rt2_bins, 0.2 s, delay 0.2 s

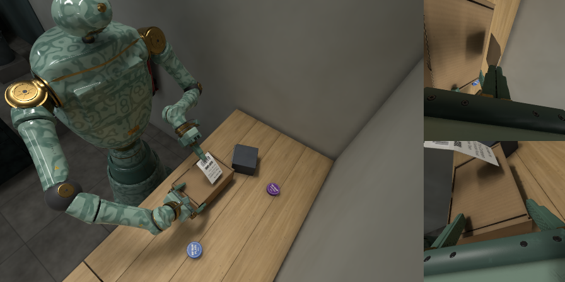R 521 -33 83, -3 85 -52, 98 -7 -17, 110. L 470 88 180, 84 -12 -53, 53 2 85, 0. Base. Camera 809 -326 977, -36 50 -79, 78 62 4

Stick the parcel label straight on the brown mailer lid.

0 128 128 128 128 128 128 0 128 127 128 129 128 127 255 128 128 128
